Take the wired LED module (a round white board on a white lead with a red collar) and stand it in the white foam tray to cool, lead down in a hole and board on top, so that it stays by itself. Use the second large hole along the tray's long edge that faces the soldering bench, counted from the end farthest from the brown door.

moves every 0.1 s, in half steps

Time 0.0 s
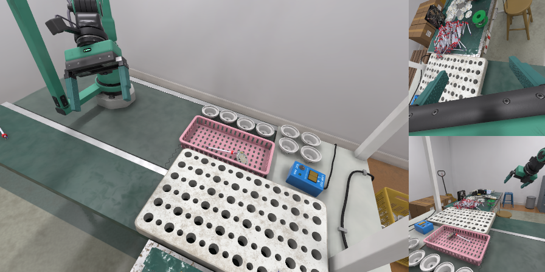C545 R455577349524561425405531494110

R500500500500500500460
R519510509502494502460
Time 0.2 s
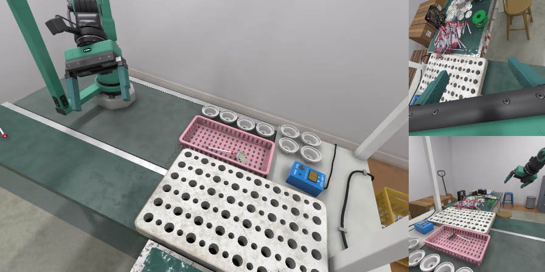C545 R455577349524562425405531494096

R547526524507484505460
R578546540510474510460
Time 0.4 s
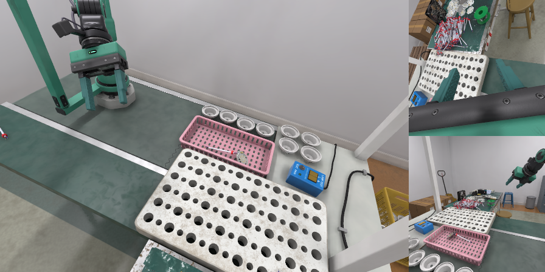C545 R459579351527563427405529491056

R601558552512466512500
R614564558514462515500
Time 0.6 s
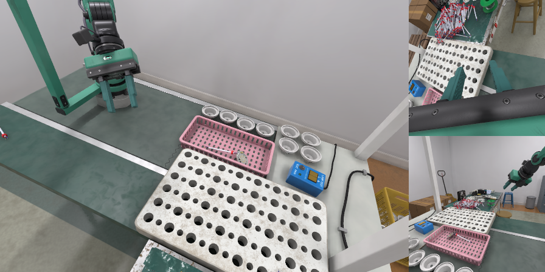C545 R467584355531567432405526482045

R619568561514460515500
R621570562513458517500
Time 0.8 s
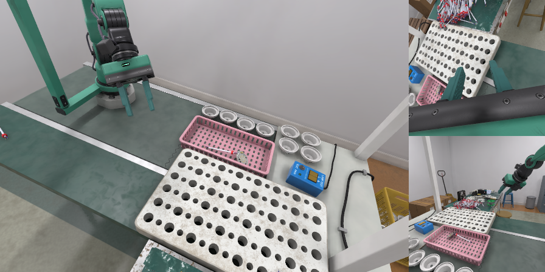C545 R477590360535571439406523473045

R623572562513458517500
R623572564513460517500
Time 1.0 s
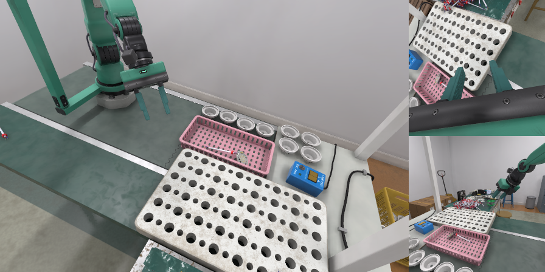C545 R486596364538575446409519463045

R623572564511460516500
R621572562511460516500
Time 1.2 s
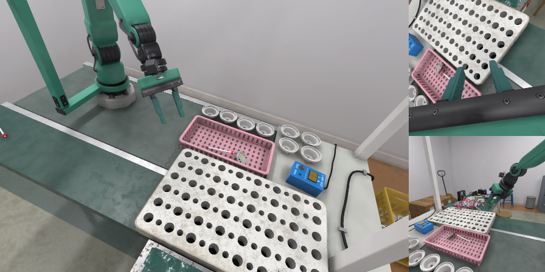C545 R496601369540578453413516454045

R619574561509462516500
R620576559509462516500
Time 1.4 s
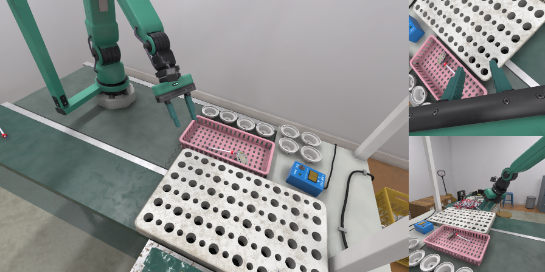C545 R505607374541582459418514445045

R618578559509464516500
R616582555507466517500
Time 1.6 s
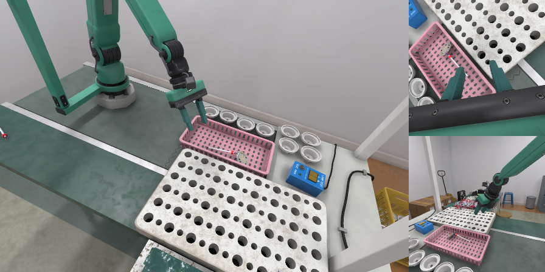C545 R515614378541585465423511437045

R615584552507468516500
R611586548505470515500
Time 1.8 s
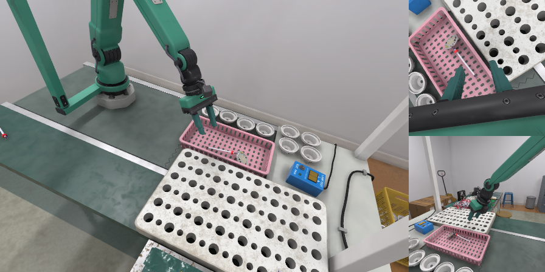C545 R524621382539587471428509431045

R608590543505472515500
R596590533504478513500
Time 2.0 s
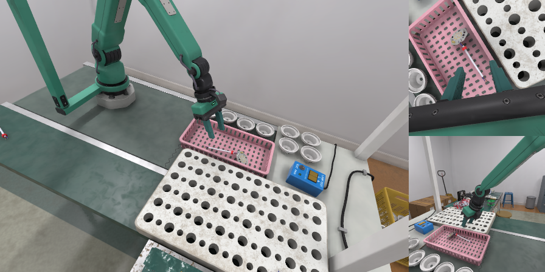C545 R532628385538589475434507425045

R580588520503484509500
R555568510501490504500
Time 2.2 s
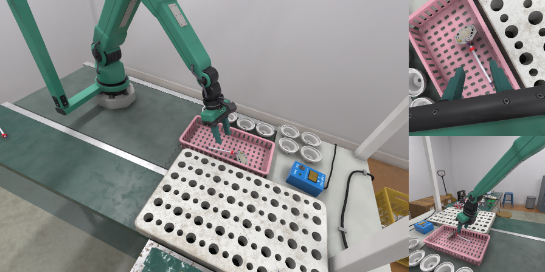C545 R539635387536590478437506423045

R532540504
R514516502
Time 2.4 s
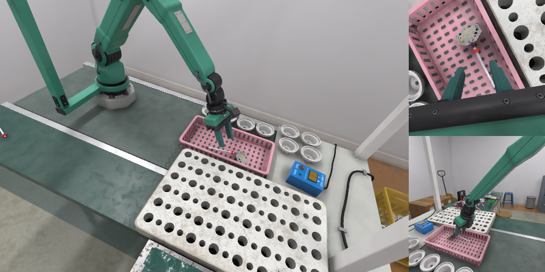C545 R541638387536591478438506422045

hold
hold
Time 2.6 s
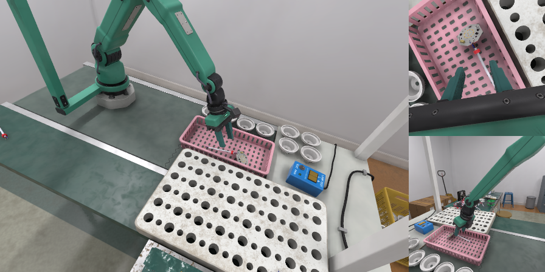C545 R541639387536591478438506422045

hold
R507518495
R514536492
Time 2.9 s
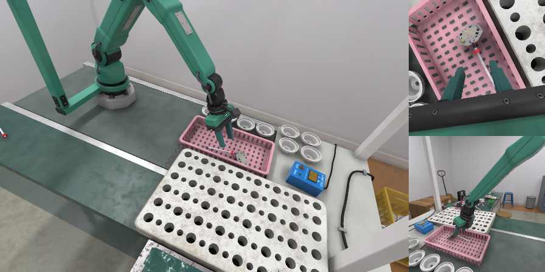C545 R542639387537590478438506422045

R520550489
R520548489
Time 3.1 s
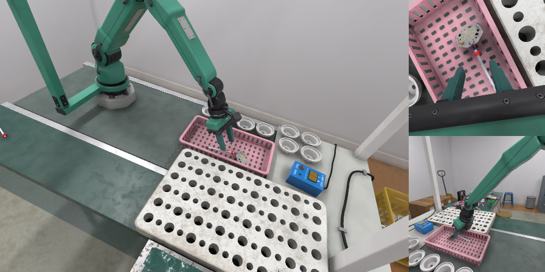C545 R543643386536591478438506422045

R518542491
R514534492
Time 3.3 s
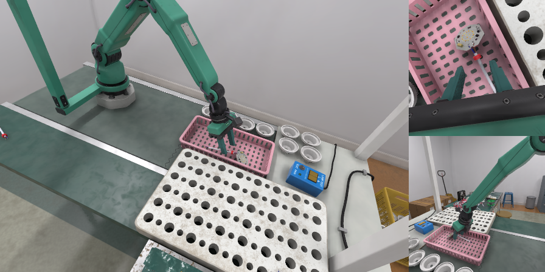C545 R545647386536591478438506422045

hold
R505510497
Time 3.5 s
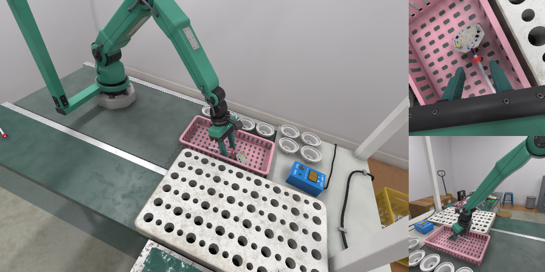C545 R546649385536591478438506422045

hold
hold
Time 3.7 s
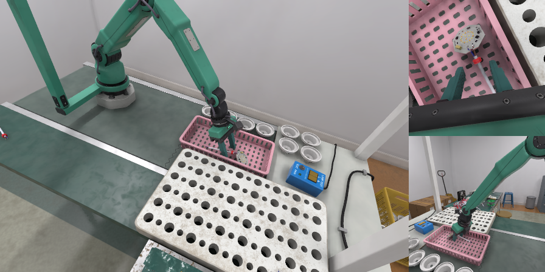C545 R546650385537591478438506422045

hold
R500500500500500500460
R500500500500500500460
